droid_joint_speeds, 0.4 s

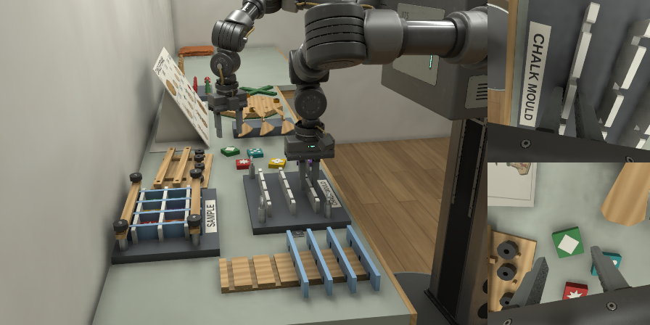R joints 105 30 -126 92 -61 12 43, 563 -281 833, 0 0 -100, -95 -32 0, 57. L joints 97 9 -113 114 -68 -2 98, 423 81 806, 0 1 -100, 100 -9 0, 17. Torso joints 665. Base. Camera 735 1076 1304, -14 -91 -39, -98 17 -4

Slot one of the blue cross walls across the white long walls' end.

[0.00, 0.00, 0.00, 0.00, 0.00, 0.00, 0.00, 0.48, 0.14, 0.16, 0.08, 0.12, -0.04, 0.12, -0.03, 0.84, 0.000, 0.000, 0.000, 0.000]
